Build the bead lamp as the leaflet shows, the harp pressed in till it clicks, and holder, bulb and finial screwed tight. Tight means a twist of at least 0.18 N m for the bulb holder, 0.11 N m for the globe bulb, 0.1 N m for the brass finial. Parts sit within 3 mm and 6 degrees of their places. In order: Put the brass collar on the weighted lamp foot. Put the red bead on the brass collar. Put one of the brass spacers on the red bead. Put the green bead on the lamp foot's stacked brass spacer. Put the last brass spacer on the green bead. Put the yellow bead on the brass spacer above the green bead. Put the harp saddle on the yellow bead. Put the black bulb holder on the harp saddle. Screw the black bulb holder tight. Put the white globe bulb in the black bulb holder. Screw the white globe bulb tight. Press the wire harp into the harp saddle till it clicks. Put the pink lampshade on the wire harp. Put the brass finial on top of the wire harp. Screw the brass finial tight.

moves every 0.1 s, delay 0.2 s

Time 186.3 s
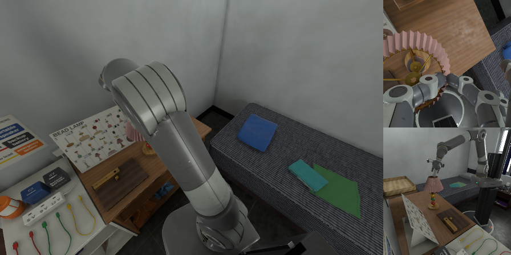C547 R438634402519591536594473521000t500486675i530595676m500508677r470594677e482538302

hold
hold
R499502505500500498500
R498505510500500496500
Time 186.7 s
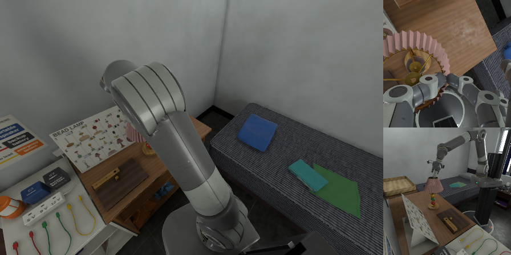C547 R438635402518591536594473521000t500486675i530595676m500508677r470594677e481539302

R498509510
R499509506500500498500
R501508502
R500507500
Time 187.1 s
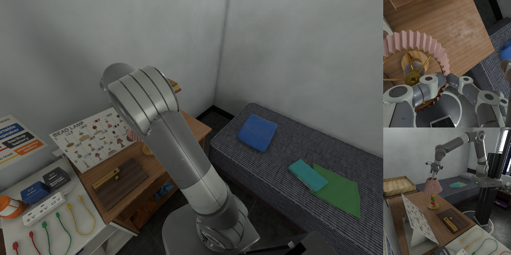C547 R437638405522591536593469521000t500486675i530595676m500508677r470594677e478541305

R500507500
R500506500
R501506500
R500506500
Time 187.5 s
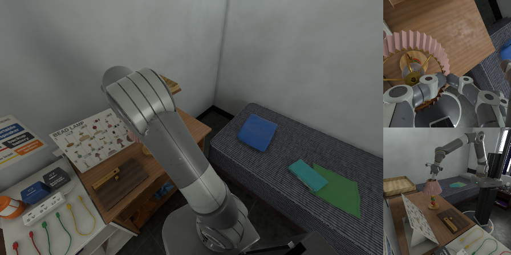C547 R437641406523590536592468521000t500486675i530595676m500508677r470594677e476543306

R500504500
hold
hold
hold
